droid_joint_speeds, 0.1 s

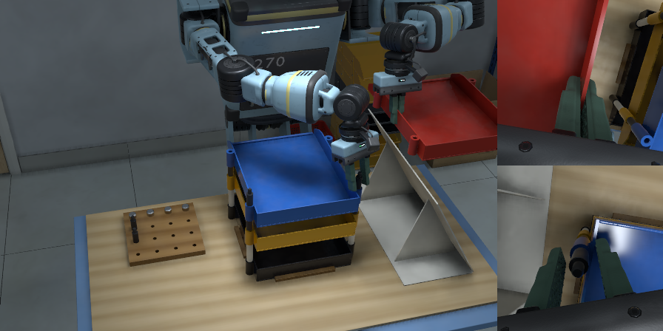R joints 107 -2 -84 49 -100 82 -150, 630 32 257, 24 10 -97, 37 -93 0, 32. L joints 127 40 -96 106 94 -86 66, 498 177 337, 26 0 -97, 0 -100 0, 3. Torso joints 480. Base. Camera 1759 -515 1240, -77 19 -60, 23 97 0

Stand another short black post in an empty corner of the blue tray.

[0.07, -0.01, 0.03, -0.02, 0.04, 0.06, -0.02, 0.71, 0.00, 0.00, 0.00, -0.01, 0.00, 0.00, 0.00, 1.00, 0.000, 0.000, 0.000, 0.00]
